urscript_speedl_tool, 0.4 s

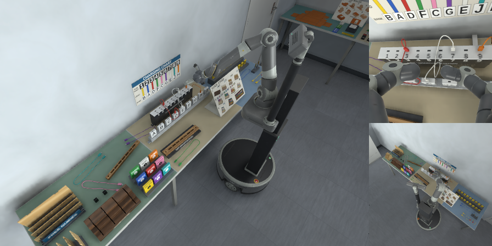R 26 1092 1354, -68 66 33, 61 24 76, 29, tips 0 -27 158, 30 124 157, 0 25 160, -30 125 157. Base. Camera 1442, 0 76 65, 100 0 0

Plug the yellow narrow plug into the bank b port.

speedl(in_tool([0.034, 0.131, -0.068, 0.06, 0.03, 0.05]), a=5)
rq_move(206)
set_thumb([0.000, 0.000, 0.000])
set_index([0.000, 0.000, 0.000])
set_middle([0.000, 0.000, 0.000])
set_ring([0.000, 0.000, 0.000])
set_base([0.000, 0.000, 0.000])
